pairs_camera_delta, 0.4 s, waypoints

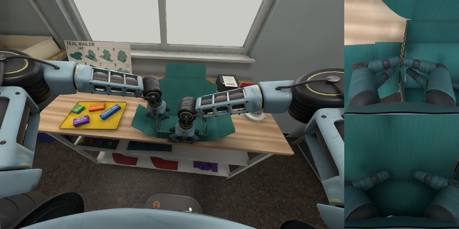R 56 125 572, 0 65 76, 100 7 -6, 40, tips 19 -28 112, 19 28 112, -19 27 111, -19 -27 111. L -68 5 602, 2 44 90, 100 7 -6, 0, tips 19 6 108, 19 -8 109, -19 -22 126, -19 18 126. Base. Head 6 50. Camera 520, 0 -64 -77

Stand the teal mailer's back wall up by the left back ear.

R: position x=+1 y=+8 z=+10 rotation rx=-2.0 ry=+0.1 rz=+0.3 grip=+11 thumb thumb_x=+0 thumb_y=-5 thumb_z=+1 index index_x=+0 index_y=+16 index_z=+6 middle middle_x=+0 middle_y=+1 middle_z=+1 ring ring_x=+0 ring_y=-1 ring_z=+1 | L: position x=+0 y=+34 z=-2 rotation rx=-0.5 ry=-0.1 rz=+0.0 thumb thumb_x=+0 thumb_y=-7 thumb_z=-5 index index_x=+0 index_y=+13 index_z=-13 middle middle_x=+0 middle_y=+0 middle_z=+0 ring ring_x=+0 ring_y=-3 ring_z=-1 | base forward=+0 left=+0 turn_left=+0.0
